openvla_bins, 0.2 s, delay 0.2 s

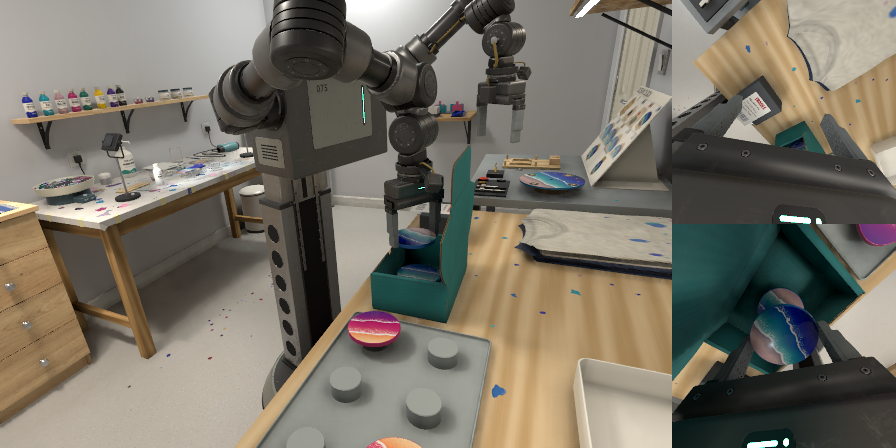R 160 23 795, 8 92 38, -90 23 -38, 88. L 392 -218 944, 9 92 37, 31 33 -89, 110. Base. Camera 449, -8 -93 -37

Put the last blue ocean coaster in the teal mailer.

132 138 130 126 126 128 188 128 128 128 128 128 128 255 128 128 128
